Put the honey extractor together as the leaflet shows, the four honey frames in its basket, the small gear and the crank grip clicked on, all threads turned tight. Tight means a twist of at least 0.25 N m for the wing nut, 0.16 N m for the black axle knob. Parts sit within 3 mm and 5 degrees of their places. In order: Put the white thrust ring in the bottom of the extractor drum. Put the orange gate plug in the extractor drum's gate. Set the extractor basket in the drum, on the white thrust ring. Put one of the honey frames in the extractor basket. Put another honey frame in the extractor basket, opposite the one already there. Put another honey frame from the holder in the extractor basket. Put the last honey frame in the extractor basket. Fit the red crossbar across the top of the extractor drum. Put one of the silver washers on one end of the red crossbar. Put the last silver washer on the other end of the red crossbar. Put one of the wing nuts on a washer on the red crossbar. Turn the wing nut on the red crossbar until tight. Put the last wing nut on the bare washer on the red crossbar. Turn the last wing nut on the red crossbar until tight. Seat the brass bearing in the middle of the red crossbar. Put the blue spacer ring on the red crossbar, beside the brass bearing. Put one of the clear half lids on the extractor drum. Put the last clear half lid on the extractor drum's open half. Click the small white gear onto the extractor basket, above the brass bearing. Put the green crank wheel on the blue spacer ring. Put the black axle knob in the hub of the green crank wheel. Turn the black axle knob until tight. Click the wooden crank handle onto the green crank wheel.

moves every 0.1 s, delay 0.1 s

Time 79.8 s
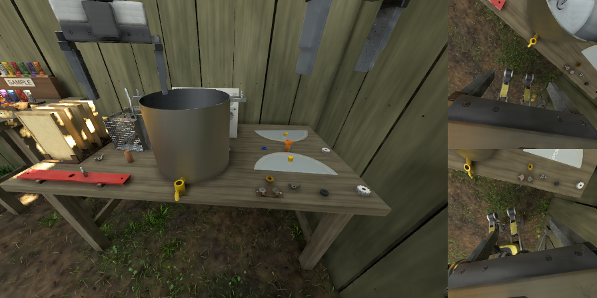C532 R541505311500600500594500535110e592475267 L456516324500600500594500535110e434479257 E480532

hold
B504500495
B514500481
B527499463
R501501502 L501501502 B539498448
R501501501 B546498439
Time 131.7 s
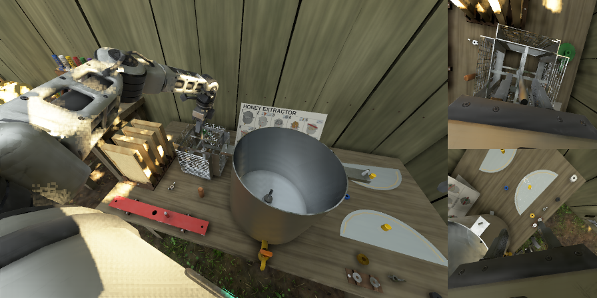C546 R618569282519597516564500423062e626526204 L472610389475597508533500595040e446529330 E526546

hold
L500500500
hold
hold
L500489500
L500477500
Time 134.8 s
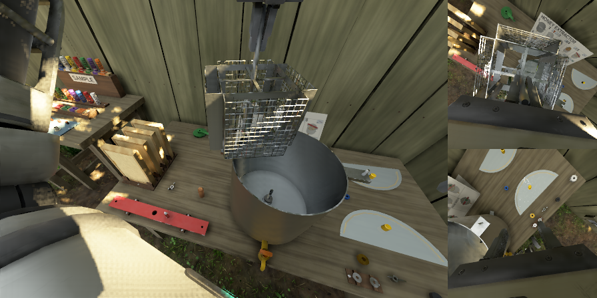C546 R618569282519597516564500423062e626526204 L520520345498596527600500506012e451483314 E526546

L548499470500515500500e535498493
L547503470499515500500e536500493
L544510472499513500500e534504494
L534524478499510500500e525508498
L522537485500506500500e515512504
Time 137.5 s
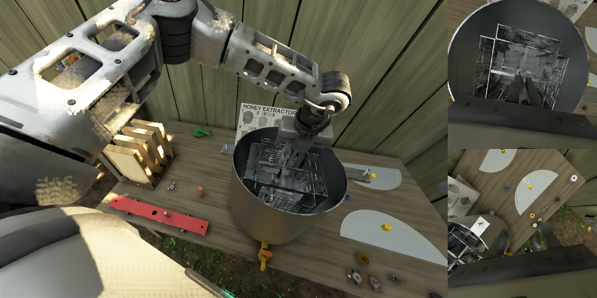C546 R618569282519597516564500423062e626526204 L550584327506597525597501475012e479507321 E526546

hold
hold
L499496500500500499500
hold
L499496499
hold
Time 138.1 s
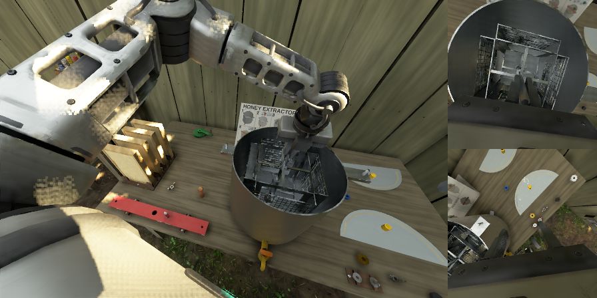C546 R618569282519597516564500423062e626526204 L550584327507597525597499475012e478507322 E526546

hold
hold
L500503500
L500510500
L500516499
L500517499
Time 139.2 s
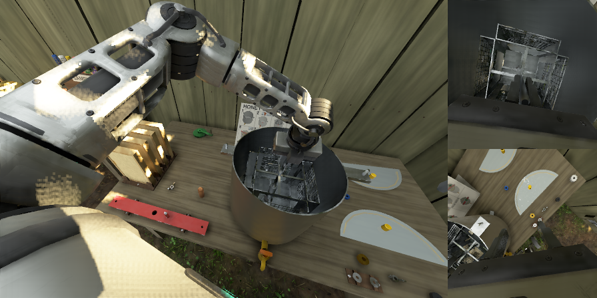C546 R618569282519597516564500423062e626526204 L550597327507597525597500475012e481514322 E526546

L500505499
hold
hold
L499500500500500500528
hold
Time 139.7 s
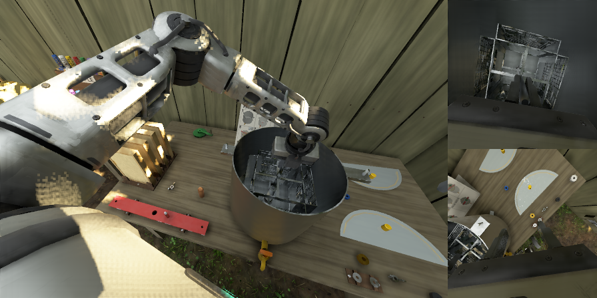C546 R618569282519597516564500423062e626526204 L550601327507597525597500475012e482516323 E526546

L499500499
hold
hold
hold
L500498500
L500490500
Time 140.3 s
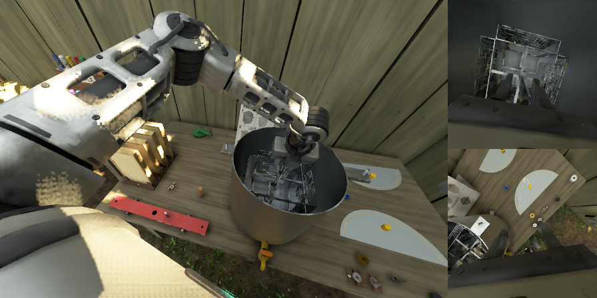C546 R618569282519597516564500423062e626526204 L550601327507597525597500475040e482516323 E526546

L500478500
L500463500e493477497
L499453500
L496457500500497500500
L490469501500492500508
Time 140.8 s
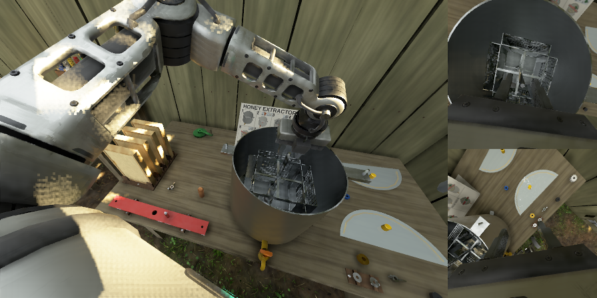C546 R618569282519597516564500423062e626526204 L550583327507597525597500475040e479508322 E526546

L478481504500482500500
L465489507500471501500
L456495508499464501500
L453499508500462500500e474489502
L452500507500461500500e473489501
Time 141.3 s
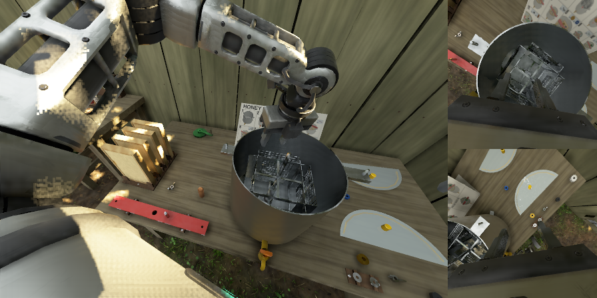C546 R618569282519597516564500423062e626526204 L533576330495597525598500521048e469500322 E526546

L452501506500460500500
L453502506500460500500
L453502507500461501500
L453502506500461501500
L454502506500460500500
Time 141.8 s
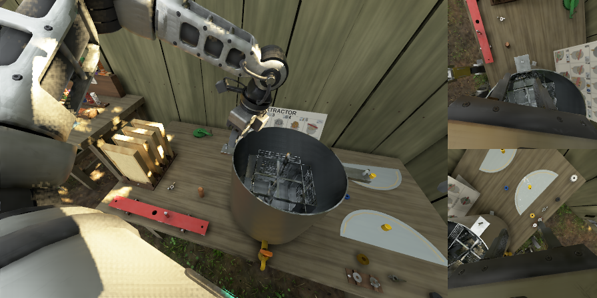C546 R618569282519597516564500423062e626526204 L508576334479597515558500581048e454497323 E526546

L454502506500460500500e461507500
L454502505499461500500e459513500
L455503505500461500500e456519498
L455503506500461501500e455523496
L455503506500461501500e456522492
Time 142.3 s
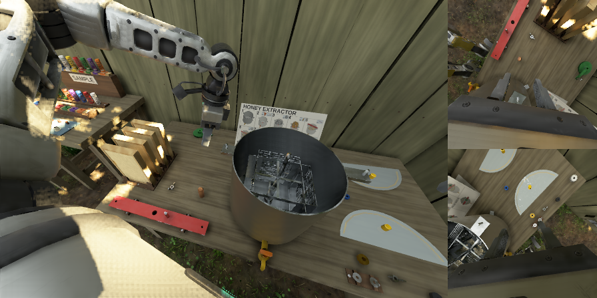C546 R618569282519597516564500423062e626526204 L483578337475597497488500599048e432502323 E526546

L456502506500461500500
L456503505500461500500
L457502506500461501500e462521482
L457502507500461501500
L457502507500461500500
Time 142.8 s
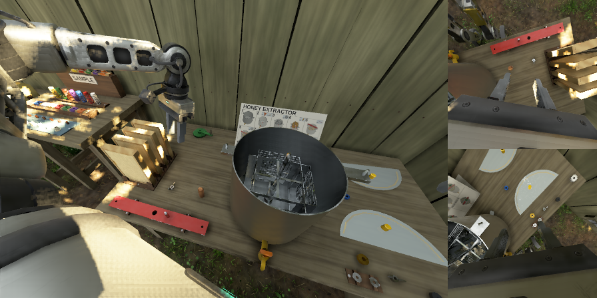C546 R618569282519597516564500423062e626526204 L459579340483597481425500566048e409513315 E526546

L457502507500461500500
L457502507500461501500
L458503508500461501500
L458503508500461500500
L458503508500461500500
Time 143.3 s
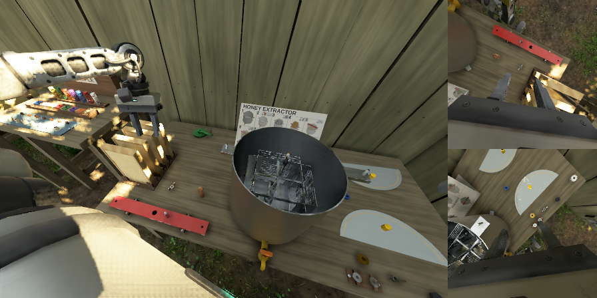C546 R618569282519597516564500423062e626526204 L436580344501597474400500498048e393523302 E526546

L457503509500461500500
L457504509500461501500
L458506509500461501500
L457509510500461500500
L457513510500462500500
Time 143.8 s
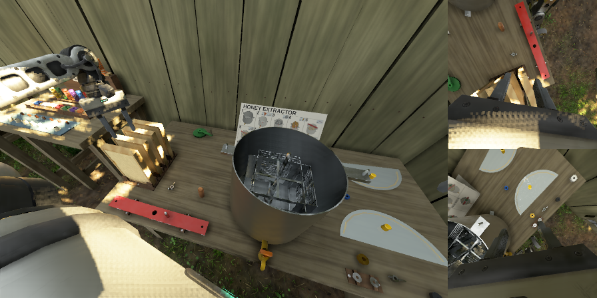C546 R618569282519597516564500423062e626526204 L413583348518597482428501431048e385532289 E526546

L459522510499464500500
L463529509500467500500
L476531506500479501500
L490526502500491501500
L498515501
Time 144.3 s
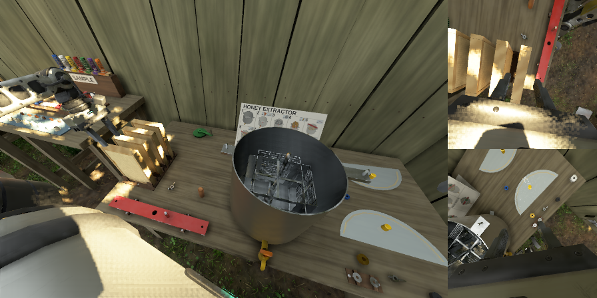C546 R618569282519597516564500423062e626526204 L395596352525596493474500403048e383535284 E526546

hold
hold
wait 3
L501500501
hold
L501500500
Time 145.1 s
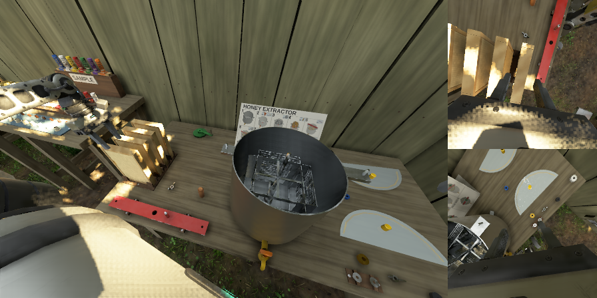C546 R618569282519597516564500423062e626526204 L395598353525597493475500403048e383534285 E526546

hold
hold
L500507500
L499513500
L499516500
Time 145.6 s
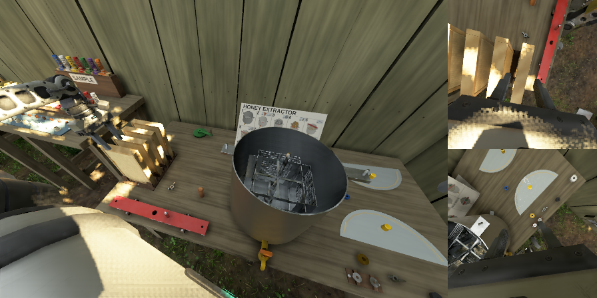C546 R618569282519597516564500423062e626526204 L395600353525597493474500403048e383534285 E526546

L500517500
L500517500
L500516500
L500514501
L500512500
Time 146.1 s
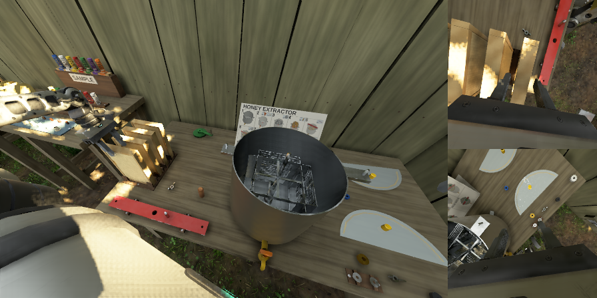C546 R618569282519597516564500423062e626526204 L395609353525597493474500403048e384533288 E526546

L499507500
hold
L500500500
L500500500500500500460
L500500500500500500460
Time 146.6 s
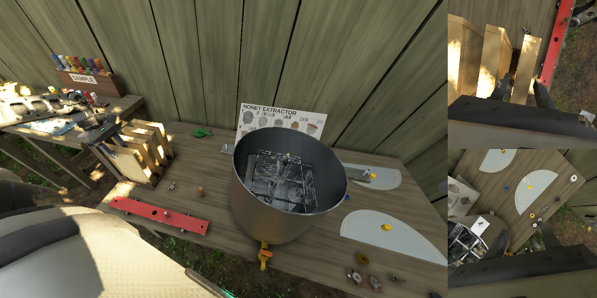C546 R618569282519597516564500423062e626526204 L395612353525597493474500403045e384533289 E526546

L500500500500500500470
hold
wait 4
L500489500
L500477500
L502459501
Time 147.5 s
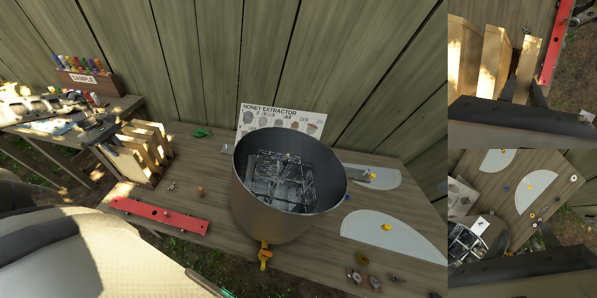C546 R618569282519597516564500423062e626526204 L395611352525597493475500403028e384533288 E526546

L502446500
L503440499
L505441499
L512443498501501499500
L519446496
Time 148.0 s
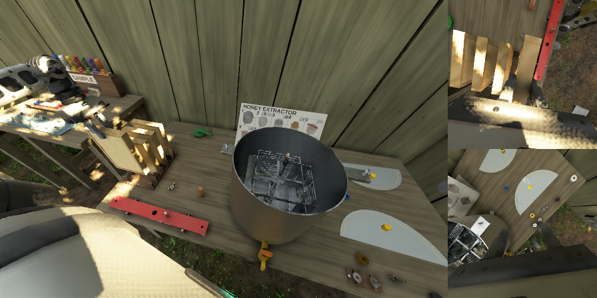C546 R618569282519597516564500423062e626526204 L396585352524597493475499403028e382533284 E526546

L529452493
L537459491
L545467489
L550475488
L552479488500500499500
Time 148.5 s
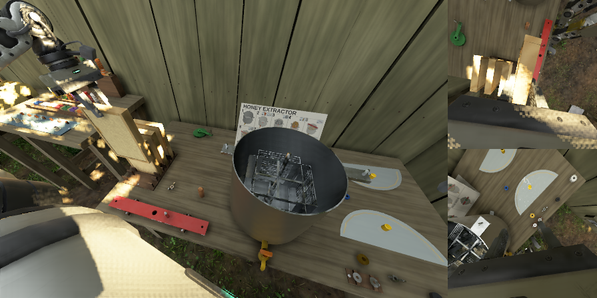C546 R618569282519597516564500423062e626526204 L412562348525597493474500403028e383532285 E526546

L552480488500499499500
L550475489499499498500
L548469491499499497500
L545463494500498496500
L544461496500498496500e516481522
